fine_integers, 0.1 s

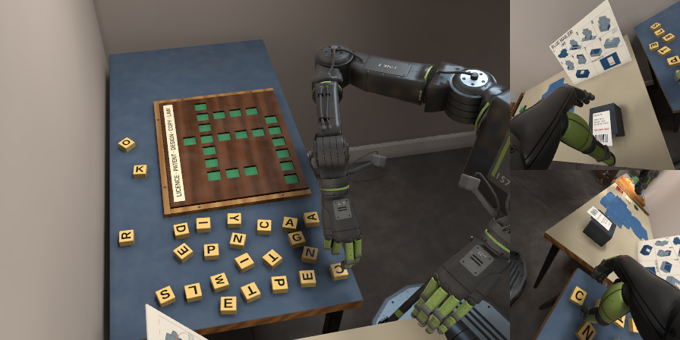R 405 -164 88, 0 0 -100, 34 94 0, 54, tips 15 12 124, 24 82 125, 6 81 125, -10 40 66, -21 39 60. L 402 80 221, 1 0 -100, -100 0 -1, 96, tips 15 12 123, 21 -106 124, 4 -106 125, -13 -107 122, -28 -104 102. Base. Camera 934 306 1016, -38 -59 -71, -85 53 0
40548,-16368,8836,-5442,-30924,-8,5446,1495,1209,12447,2375,8170,12541,603,8139,12542,-998,4010,6639,-2130,3940,5992,40177,7967,22148,-22197,22191,-103,9600,1508,1196,12310,2109,-10567,12423,399,-10621,12529,-1253,-10687,12155,-2813,-10441,10220,0,0,0

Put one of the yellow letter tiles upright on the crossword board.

40478,-16314,6824,-5850,-30871,-143,5453,1512,1213,12451,2381,8187,12542,600,8157,12545,-1002,4012,6666,-2101,3944,6005,40184,7949,22140,-22198,22193,-103,9600,1508,1196,12310,2109,-10567,12423,399,-10621,12529,-1253,-10687,12155,-2813,-10441,10220,0,0,0
